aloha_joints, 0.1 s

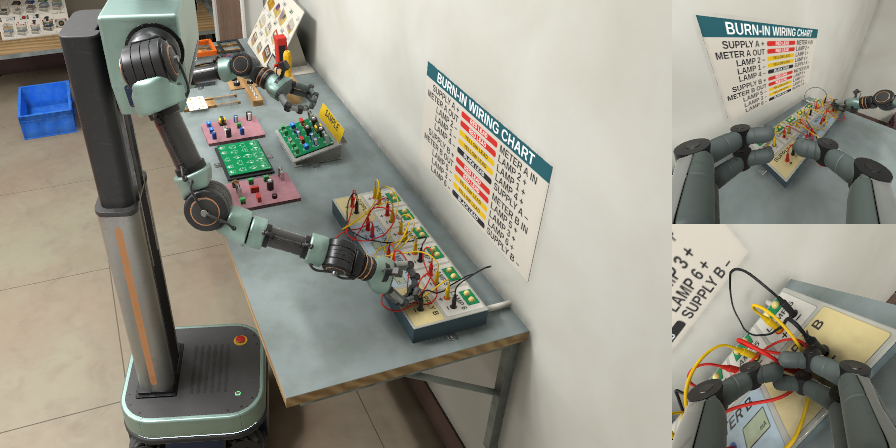R joints 13 17 59 51 -21 90, 643 -366 78, 83 7 -56, -30 -79 -54, 0, tips 0 -9 129, 12 3 129, -12 -4 128. L joints -33 19 139 47 -39 58, 414 148 325, 78 -54 -32, -57 -82 0, 18, tips 0 18 129, 12 -17 130, -12 -17 130. Torso joints 870. Base. Camera 349 -1610 1197, 6 81 -59, 100 -8 0
[-0.569, 0.333, 2.430, 0.827, -0.677, 1.013, 0.14, 0.000, 0.018, 0.129, 0.012, -0.017, 0.130, -0.012, -0.017, 0.130, 0.218, 0.294, 1.028, 0.895, -0.365, 1.576, 0.00, 0.000, -0.009, 0.129, 0.012, 0.003, 0.129, -0.012, -0.004, 0.128, 0.870, 0.000, 0.000, 0.000]

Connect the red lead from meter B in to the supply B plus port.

[-0.553, 0.308, 2.429, 0.817, -0.705, 1.007, 0.14, 0.000, 0.018, 0.129, 0.012, -0.017, 0.130, -0.012, -0.017, 0.130, 0.236, 0.287, 0.955, 0.947, -0.360, 1.505, 0.00, 0.000, 0.009, 0.117, 0.012, -0.009, 0.122, -0.012, -0.010, 0.122, 0.869, 0.000, 0.000, 0.000]
